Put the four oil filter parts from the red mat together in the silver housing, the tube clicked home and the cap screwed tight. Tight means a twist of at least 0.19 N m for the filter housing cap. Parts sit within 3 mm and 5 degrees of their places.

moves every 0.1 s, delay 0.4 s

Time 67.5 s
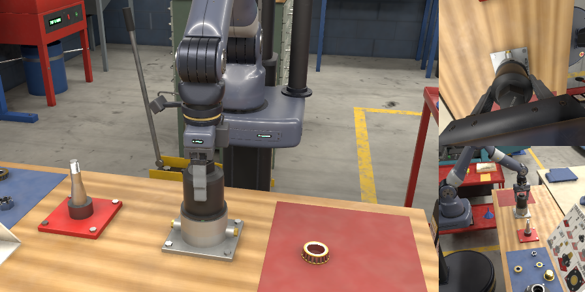C526 R495608434500600501521499598073e506496499

R499500501499550501500
R499500501499530501500
R499500501499510501500
hold
hold
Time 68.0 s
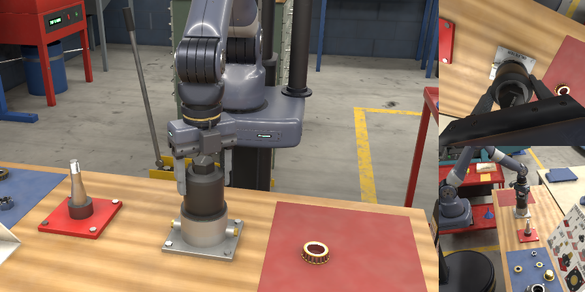C526 R495609434501600501595499531073e505496499

R500500501499499501511
R500500501499494501500
R500500501499476501500
R499499501500457501500
R500499501500448501500
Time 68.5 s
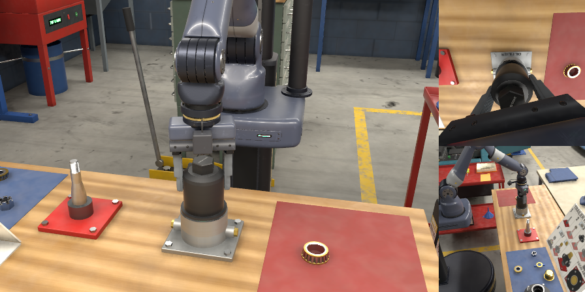C526 R495609434501600500600499504073e505496499

R500499500500446500500
R500499500500447500500
R499499501500447500500
R500499501500446500500
R500499501500446500500
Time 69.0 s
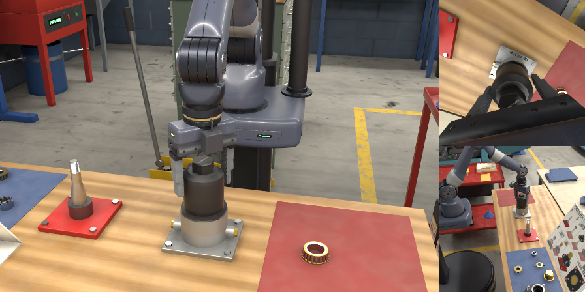C526 R495609434499600500582500557084e506496499

R500500501500445500500
R499500501500447500500
R499499501500447501500
R500499501500446501500
R500499501500446500500
